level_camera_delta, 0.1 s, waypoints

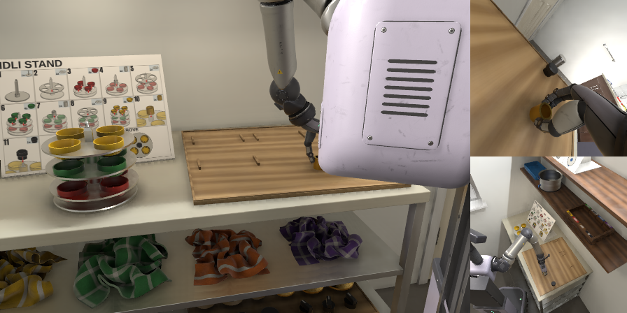R 211 349 905, 0 100 0, 100 0 4, 24, tips 13 22 104, 20 58 105, 5 58 105, -8 34 52. Base. Camera 384, 0 35 94, 100 0 0

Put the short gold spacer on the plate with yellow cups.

R500461500500499500486t501518495i498490497m500490496r500500497 B500500500
